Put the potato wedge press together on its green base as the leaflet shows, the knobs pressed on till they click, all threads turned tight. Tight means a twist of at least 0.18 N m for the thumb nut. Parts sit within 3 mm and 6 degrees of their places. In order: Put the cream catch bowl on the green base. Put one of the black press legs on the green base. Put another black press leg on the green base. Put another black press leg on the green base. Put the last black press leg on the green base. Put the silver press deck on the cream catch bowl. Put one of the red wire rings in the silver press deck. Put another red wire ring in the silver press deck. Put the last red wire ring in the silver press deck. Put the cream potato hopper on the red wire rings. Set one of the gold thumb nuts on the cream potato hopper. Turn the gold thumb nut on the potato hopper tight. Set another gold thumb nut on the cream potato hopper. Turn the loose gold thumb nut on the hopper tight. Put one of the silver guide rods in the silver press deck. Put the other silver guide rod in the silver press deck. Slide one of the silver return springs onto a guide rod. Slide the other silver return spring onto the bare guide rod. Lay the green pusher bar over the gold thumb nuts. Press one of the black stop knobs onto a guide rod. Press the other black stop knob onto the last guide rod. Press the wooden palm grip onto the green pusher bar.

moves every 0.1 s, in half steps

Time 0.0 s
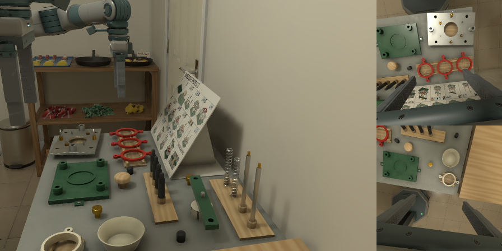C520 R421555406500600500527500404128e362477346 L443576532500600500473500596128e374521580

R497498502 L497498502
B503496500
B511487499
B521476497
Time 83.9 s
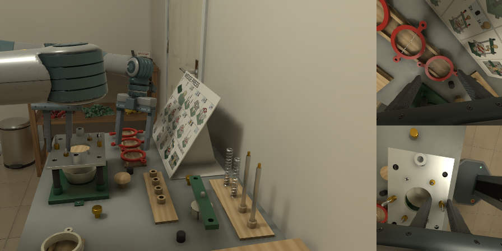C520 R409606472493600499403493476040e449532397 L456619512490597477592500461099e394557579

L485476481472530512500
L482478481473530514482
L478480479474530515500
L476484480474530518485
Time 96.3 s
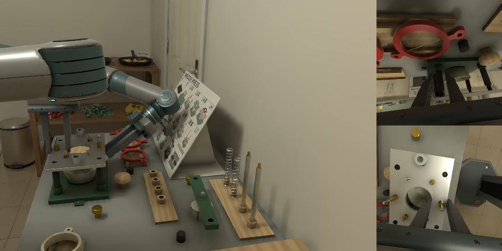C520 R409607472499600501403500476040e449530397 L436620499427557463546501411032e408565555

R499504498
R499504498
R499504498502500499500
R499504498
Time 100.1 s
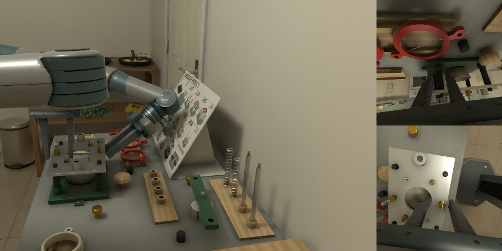C520 R409611472497600500403497476052e449534397 L436620499427557463546501411032e408565555

R499450498 L516498513503502491500
R499428498 L525496519508504480500
R501422494502498499500 L529494521510508469500e502460513
R511422470502486499500 L531492524514510461500e497446524
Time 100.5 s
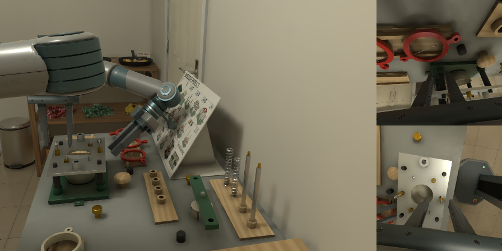C520 R410599471497600501403498475052e449527395 L441619503434568469543499409032e408561556

R523428438499470498500 L533492526517510457513
R535438403499452498500 L534492525517510454500
R544448380499438498500e484492360 L534494525518512451537
R550456368501428497500e474502346 L536496524516512450500
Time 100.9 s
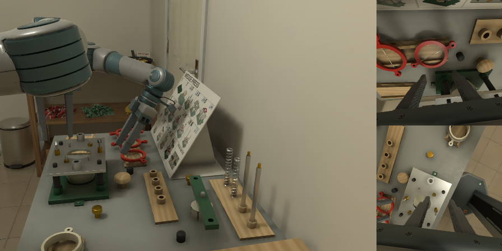C520 R415589457498600501413498452052e447522378 L447619507452585479537498407070e406551563

R554462363501424497500e463510344 L534498525518512451519
R553468362498424497500e455520344 L531504524518512451500
R553472362498426497500e446526351 L528508522519512453511
R551476366499430498500e437526359 L524514520517510457500
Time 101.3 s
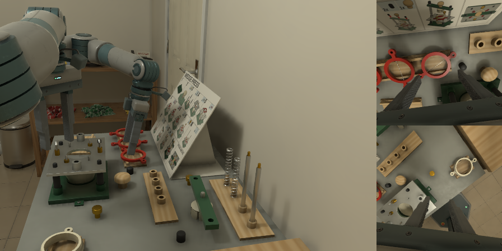C520 R426582429499600501449501414052e439525349 L454620512482598494528499404101e402545570

R548482372499440498500 L519516516513508462500
R541494394499458498500 L512516511510506472500
R530504421499476498500 L507514507505506479500
R517506457499488498500 L505510504
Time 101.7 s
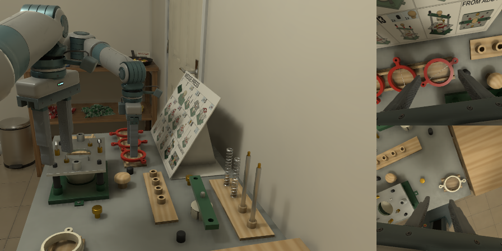C520 R433581412499600502471501404052e427530329 L456622513498600500524500403101e399544574

hold
L499500503502500499500
hold
hold
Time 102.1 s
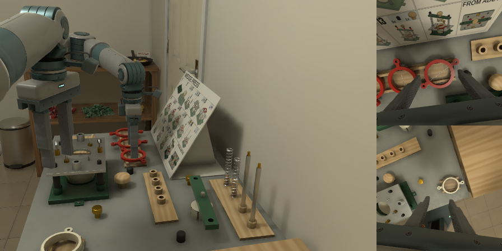C520 R434582410500600501473501404052e426530327 L456623514500600501523501403101e398544575

R497498499 L497498499
hold
L497506499
L498516501497500499500
L498524501
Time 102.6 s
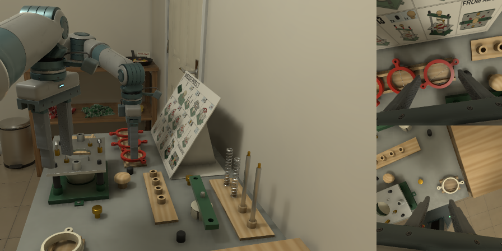C520 R434582410500600501473501404052e426530327 L456624513500600501523501403101e398545575

L498526501
L498522501
hold
hold
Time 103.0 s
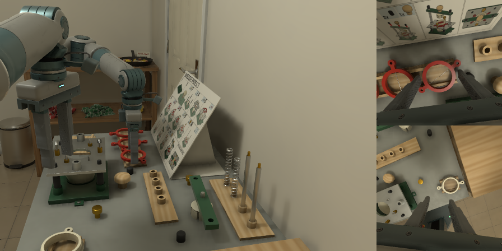C520 R434582410500600501473501404052e426530327 L457629514500600500523500403101e398548575

hold
L497498499500500500476
hold
hold
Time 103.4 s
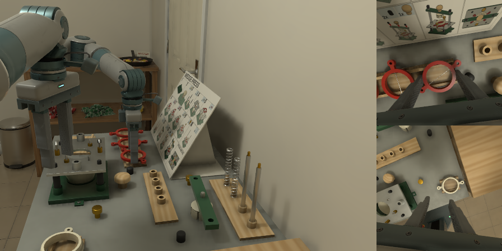C520 R434582410500600501473501404052e426530327 L457629513500600500523500403087e398548575

L498498501
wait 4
L498498501
L499498503
hold
hold
hold
L493474497
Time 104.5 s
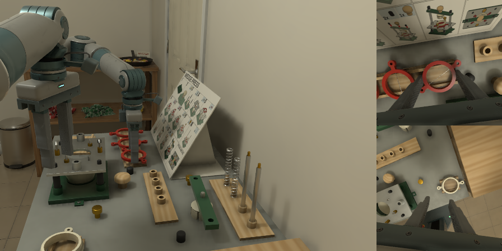C520 R434582410500600501473501404052e426530327 L457629514500600500523500403087e398548575

L489446491
Re502502503 L477414477e502450499
L464394462
L454380451
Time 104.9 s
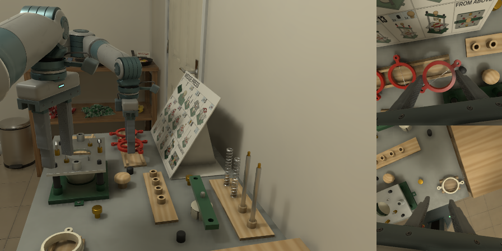C520 R434582410500600501473501404052e426530327 L454616510500600500523499403087e398540575

L449378443
L445382441
L441384436e510428472
L436388432
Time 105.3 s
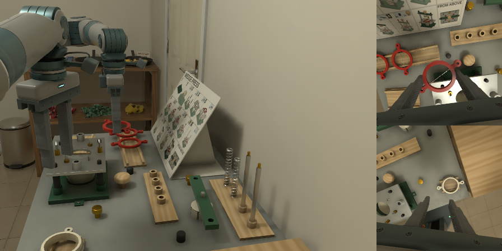C520 R434582410500600501473501404052e426530327 L446597501501600500523500403087e399528572

L433396427
L426414417
L421442414501498502500
L426500420e525480451
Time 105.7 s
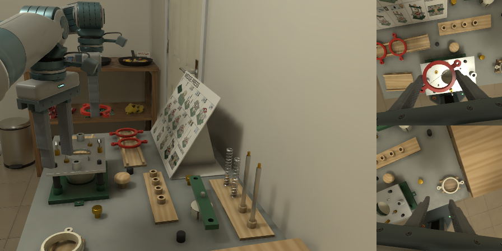C520 R434582410500600501473501404052e426531327 L432579485500600500524500403087e402516564

L437560434
L458604456
L476618475
L489602491
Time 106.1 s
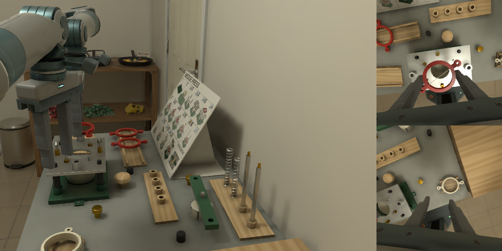C520 R434582410500600501473501404052e426530327 L423593476500600501524501403087e407523558

L493578497
L496544501
hold
hold
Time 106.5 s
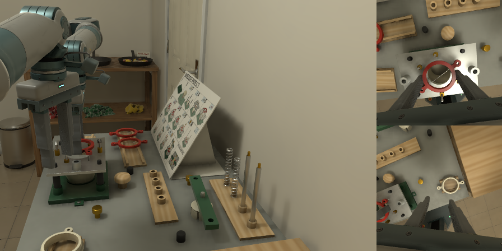C520 R434582410500600501473501404052e426530327 L423604475500600500524500403087e408530558

hold
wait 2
L497500502
L497502502499500498500
L497506502
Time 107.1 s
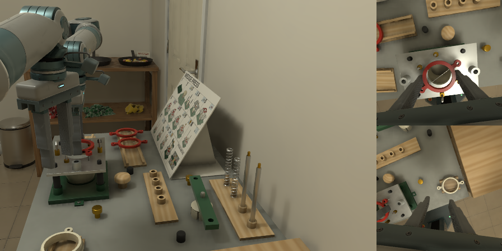C520 R434582410500600501473501404052e426530327 L423604475500600500524500403087e408530558

L497508502
L498510501
L498510501
L497510499
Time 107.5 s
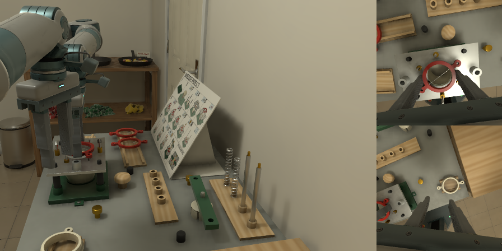C520 R434582410500600501473501404052e426530327 L423606475500600500524500403087e408531559

L497510499
L498510501e500500500
L498510501e500500500
L497506502e499504503
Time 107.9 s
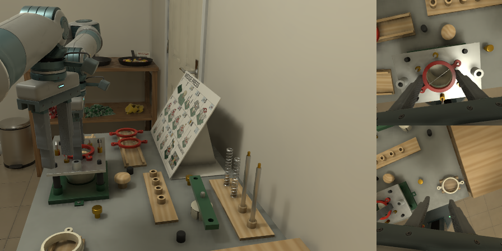C520 R434582410500600501473501404052e426531327 L423609475500600500524500403087e408532558

hold
hold
hold
L498500501500500500512
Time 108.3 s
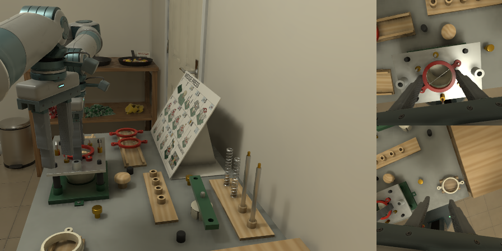C520 R434582410500600501473501404052e426530327 L423609475500600500524500403087e408532559

hold
hold
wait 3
L498494501
L498472501500496500500
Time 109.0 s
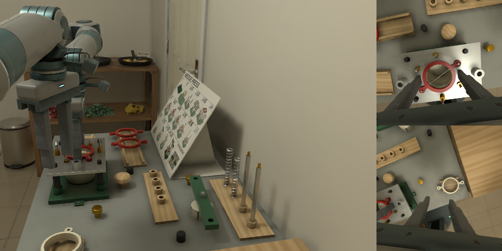C520 R434582410500600501473501404052e426531327 L423608475500600500524500403099e408532558

L500446507500490500500
L510422532500478500500
L522416563499464498500
L535440600500452500500
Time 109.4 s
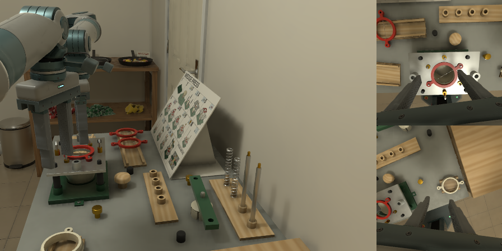C520 R434582410500600501473501404052e426530327 L426596482501600500539500408099e405525563

L542474621500446500500e441488584
L549510631500442500500e441512584
L550532633500438500500e445522575
L548548630500438500500
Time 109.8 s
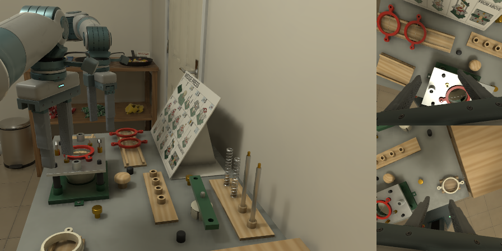C520 R434582410500600501473501404052e426530327 L435598505500600499570500429099e394526578

L546556626502438499500
L545564622502440499500
L543570619502442499500
L541576613502448499500
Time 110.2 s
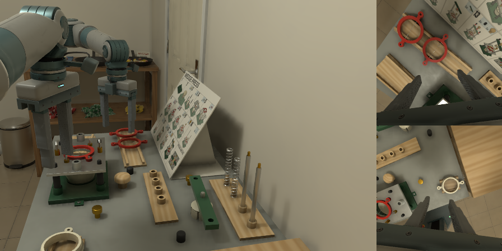C520 R434582410500600501473501404052e426530327 L443610527500600500591500459099e386533588

L538578600502454499500e479540522
L528572576502470499500
L518558551502484499500
L507534524
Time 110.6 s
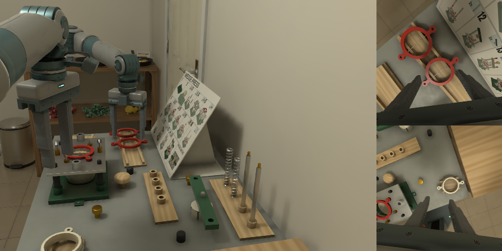C520 R434582410500600501473501404052e426531327 L448621540500600500597500476099e382540592

hold
hold
hold
hold
L500498500
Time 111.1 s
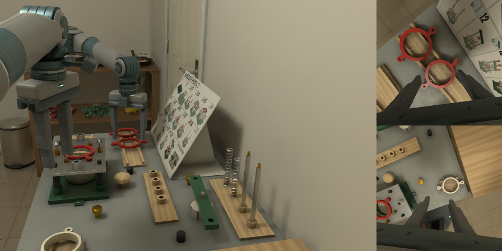C520 R434582410500600501473501404052e426531327 L449623541500600500597500476099e382541592

L500506500
L502516499
L499526498499498498500
L499528498
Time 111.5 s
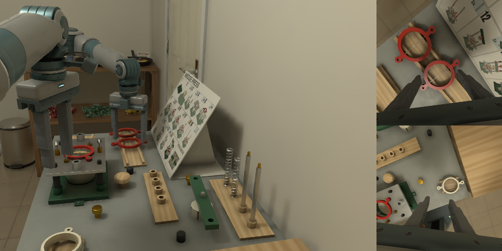C520 R434582410500600501473501404052e426531327 L449626541500600500597500477099e382542591

L497522499
L500510500500500500500
hold
hold
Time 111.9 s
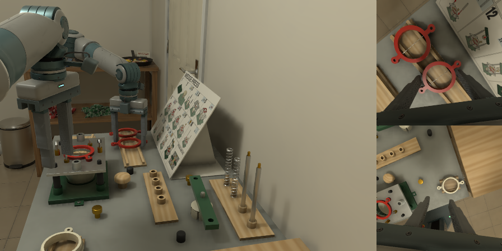C520 R434582410500600501473501404052e426531327 L449629541500600500597500477099e383544591

L497498499500500500478
hold
hold
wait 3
L497474495500496500500
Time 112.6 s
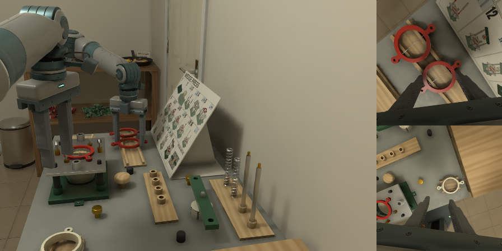C520 R434582410500600501473501404052e426531327 L449629541500600500597500477087e383544591

L493446486500490500500
L483418461500476500500e509456492
L472406434500464500500e514444485
L461404408500456500500
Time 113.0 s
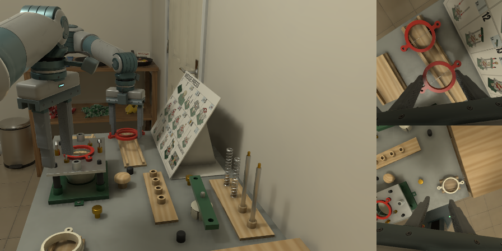C520 R434582410500600501473501404052e426530327 L447617535501600500599499490087e383537591

L456410394500450500500
L453420386498446501500
L450428382499444503500
L449438377498442501500
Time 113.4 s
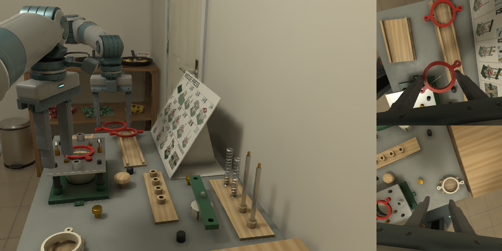C520 R434582410500600501473501404052e426530327 L440603517501600500598499518087e389528584

L447446374498442501500e550448432
L447456371498444501500
L445468370498448501500
L447494374498452501500
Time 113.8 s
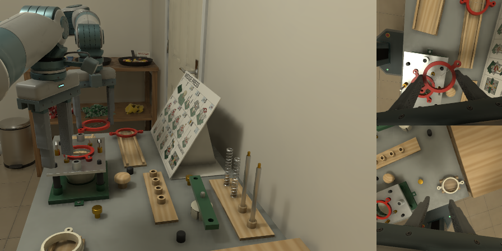C520 R434582410500600501473501404052e426530327 L431594495501600501586499551087e399519570

L452518388498460501500
L465542422498474501500
L479550459
L491536487
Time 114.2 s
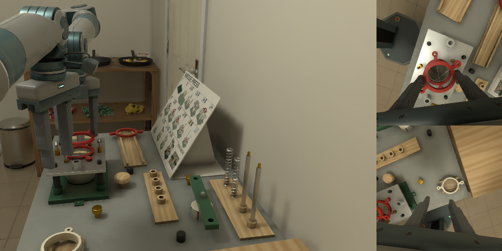C520 R434582410500600501473501404052e426530327 L423599475500600501572499569087e406520558

hold
L498502501
hold
hold
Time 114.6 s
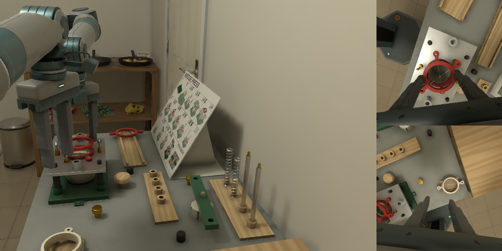C520 R434582410500600501473501404052e426530327 L423602475500600500572500569087e407522558

L498500501
L497502502500498500500
L497504502
L497506502
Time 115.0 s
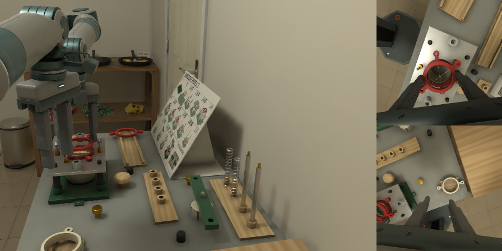C520 R434582410500600501473501404052e426530327 L423602475500600500572500570087e407522557

L498510501
L498510501
L498510501
L498510501
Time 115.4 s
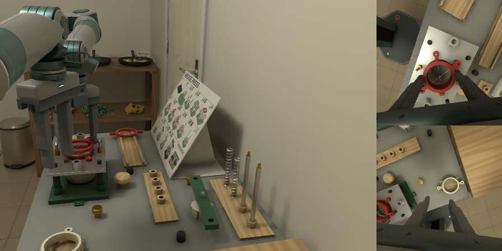C520 R434582410500600501473501404052e426530327 L423604475500600500572500570087e407524557

L498512501
L498512501
L498510501
hold
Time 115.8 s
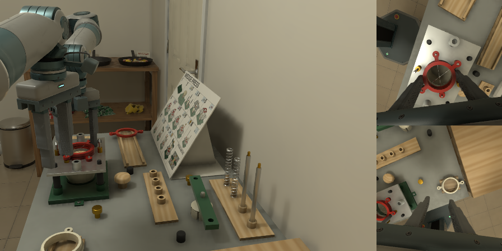C520 R434582410500600501473501404052e426530327 L423607475500600500572500570087e408525557

hold
hold
L497500499499500498512
hold
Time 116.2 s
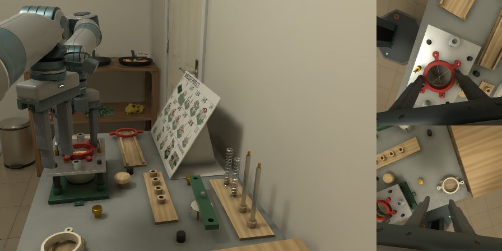C520 R434582410500600501473501404052e426530327 L423607475500600500572500570099e408526557

hold
L497498502
hold
hold
L499494503e499492498
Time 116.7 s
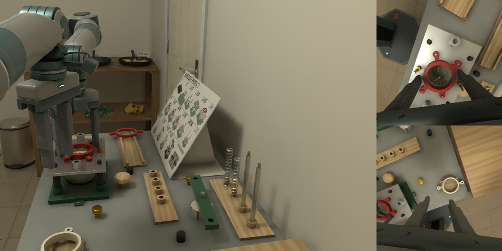C520 R434582410500600501473501404052e426530327 L423607475500600500572500570099e408526558

L499472506500496500500
L500448514500492500500
L507436549500480500500
L515442589500470500500
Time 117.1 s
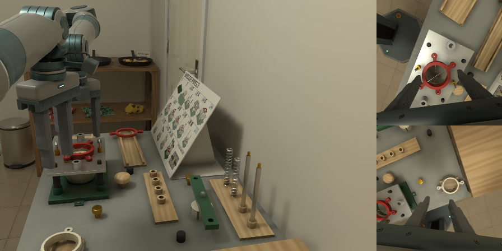C520 R434582410500600501473501404052e426530327 L424599480501600500566500575099e405520560

L522466623500458500500
L524494641500454500500e428506600
L525516646500450500500e427516594
L527528644500448500500e428522586
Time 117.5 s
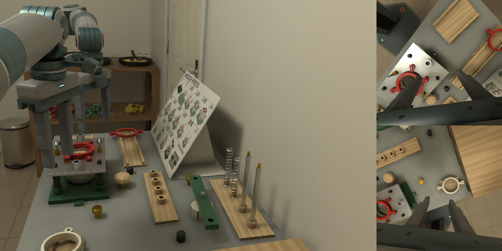C520 R434582410500600501473501404052e426530327 L429598505500600499542500591099e392520578

L527534642502446499500
L526540640503444501500
L524546641503444501500
L525548638502446499500
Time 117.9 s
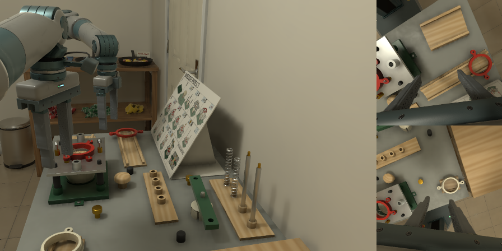C520 R434582410500600501473501404052e426530326 L434606530500600500508500600099e380526592

L525552638502448499500e446532545
L525554636502452499500
L525558631502456499500
L524558622502462499500
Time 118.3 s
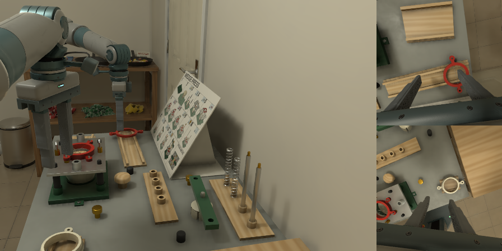C520 R434582410500600501473501404052e426531327 L439614552500600500481500598099e370532600

L517552598502474499500
L512544570
L506526537
hold
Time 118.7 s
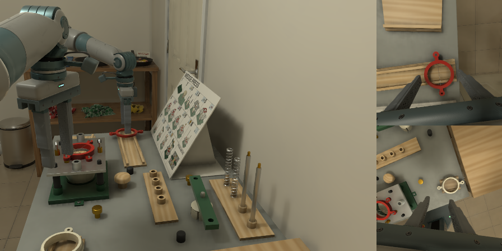C520 R434582410500600501473501404052e426531327 L441623566500600500470500595099e367537602

hold
hold
hold
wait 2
L499498496
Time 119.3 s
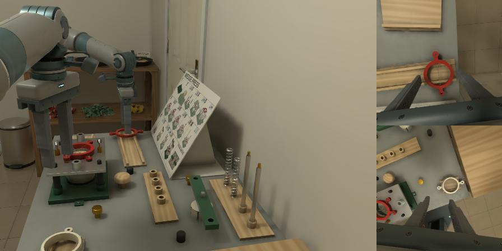C520 R434582410500600501473501404052e426531327 L442623566500600501470499596099e366537602

hold
hold
hold
hold
L498510501
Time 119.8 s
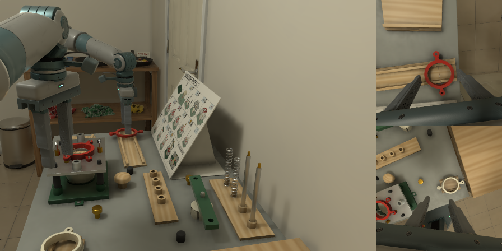C520 R434582410500600501473501404052e426531327 L442623566500600501470499596099e367537602

L498520501497498499500e503504498
L498528501e509512496
L500524500
L499516498
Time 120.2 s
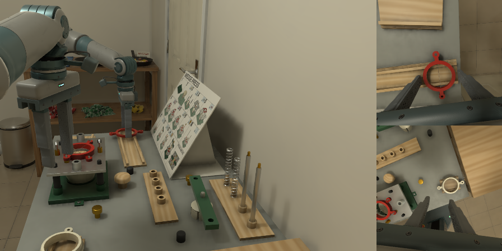C520 R434582410500600501473501404052e426530327 L442628566500600499470501595099e367539602

hold
hold
L497496499502500499478
hold
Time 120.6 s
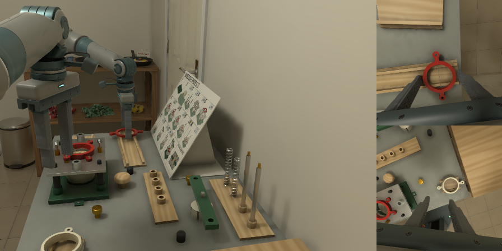C520 R434582410500600501473501404052e426530326 L442629566500600500470500595087e367539602

hold
hold
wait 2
L497474492
L495448482
